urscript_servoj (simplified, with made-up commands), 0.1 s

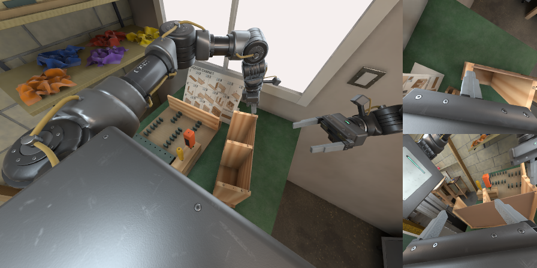R joints 86 31 -86 75 -71 64 39, 501 -106 396, -54 77 -34, 84 47 -27, 110. L joints 94 17 -96 75 -68 9 76, 628 86 298, 9 -30 -95, -96 -29 0, 0. Torso joints 877. Base. Head 34 55. Camera 108 39 761, 47 32 -82, 56 -83 0
right: servoj([1.4969, 0.5382, -1.4991, 1.3130, -1.2321, 1.1206, 0.6739])
right: rq_move(1)
left: servoj([1.6325, 0.3021, -1.6741, 1.3041, -1.1934, 0.1572, 1.3322])
left: rq_move(255)
set_torso([0.877])
set_base([0.000, 0.000, 0.0000])
set_head([0.5911, 0.9664])

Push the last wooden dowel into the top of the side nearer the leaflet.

right: servoj([1.5032, 0.5298, -1.5137, 1.2963, -1.2335, 1.1316, 0.6637])
left: servoj([1.6018, 0.2927, -1.6892, 1.2707, -1.1724, 0.1492, 1.3058])
